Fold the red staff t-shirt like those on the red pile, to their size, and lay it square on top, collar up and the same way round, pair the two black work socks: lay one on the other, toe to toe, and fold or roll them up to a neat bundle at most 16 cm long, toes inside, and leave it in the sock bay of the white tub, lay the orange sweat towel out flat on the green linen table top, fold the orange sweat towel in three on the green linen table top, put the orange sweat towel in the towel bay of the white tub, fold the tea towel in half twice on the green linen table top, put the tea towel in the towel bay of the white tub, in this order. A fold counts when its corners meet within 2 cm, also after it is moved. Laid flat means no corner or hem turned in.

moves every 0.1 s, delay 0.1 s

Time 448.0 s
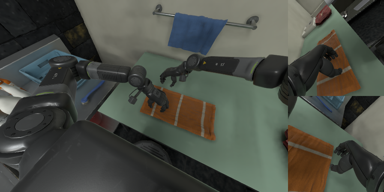C556 R530625358500600500417500556045t515517624i521576625m504577625r487577622l472579609e586542284 L510625313500600500406500535044t515483624i521423625m504423625r487423621l472421609e413572332 E526554

R460511518e466528516 L460512517
R465511516501499500500e470530512 L465511515500501500500
R474508511e477525508 L475508510
R483505507 L484505506
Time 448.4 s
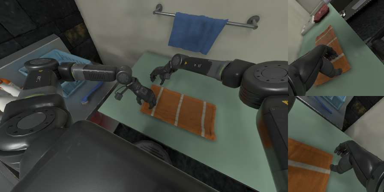C556 R515629365500600500417501555045t515517624i521577625m504577625r487577622l472579609e574552290 L495629320500600500407501536045t515483624i521423625m504423625r487422621l472421609e399569324 E526554

R493501503 L493502503
R498500500
R500499499
hold
hold
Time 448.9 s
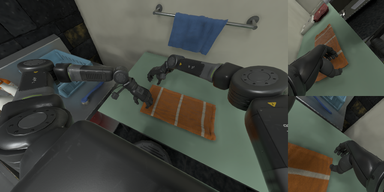C556 R512631367500600500417500555045t515517624i521577625m504577625r487577622l472579609e569556291 L492631321500600500407500536045t515483624i521423625m504423625r487422621l472421609e395568322 E526554

hold
hold
R502499498 L502499498
hold
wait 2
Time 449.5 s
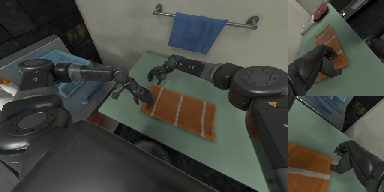C556 R512631366500600500417500555045t515517624i521577625m504577625r487577622l472579609e569556291 L492631321500600500407500536045t515483624i521423625m504423625r487422621l472421609e396568322 E526554

hold
R501501499500499500500t500501500i500499500 L501501498t500499500r500501500l500501500
R501504499t500503500i500497500m500498500r500498500l500498500 L502505498500501499500t500497500i500502500m500502500r500503500l500502500
R501509499500498500500t501505500e498515500 L503510497499501498500t500494500i500503500l500502500
R501512500500498500500t500502500r500498500l500499500e497519499 L503513497499501497500t500498500i500502500m500502500
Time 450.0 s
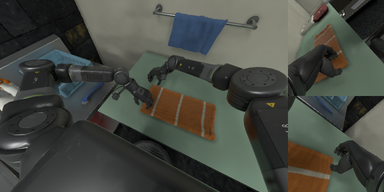C556 R513632366500600500416500554042t515518624i521575625m504576625r487576622l472578609e569557291 L493632321501600500407501537042t515482624i521424625m504424625r487424621l472422609e396569322 E526554

R502515500500497500500t500503500i500498500m500499500r500497500l500497500e495521499 L503514497499501497500t500496500i500502500m500502500r500503500l500503500
R502514500500497500500t501510498i500494499m500496499r500497500l500497500e493518499 L504514498499501497500t501489498i500506499m500504499r500503500l500503500
R502511499t500501500i500499500m500499500e495515499 L503512498t500499500i500501500m500501500
R501509499500499499500t500508499i500496500m500497500e495513499 L502509497500500498500t500494499i500504500m500503500
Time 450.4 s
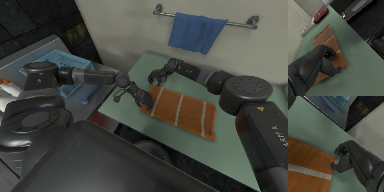C556 R513637367500600500414500551034t515523624i521572625m504573625r487573622l472575609e568564291 L494637320505600498408505538033t515476624i521428625m504427625r487427621l472425609e397571322 E526554

R501508499t499496501i500501500m500499500e496512499 L501508498500500499500t499505501i500499501m500501501
R500509499t500503500i500498500 L501510498m500501500
R500509498t500495501i500502500 L501510499
R500508499 L501508499t500502500
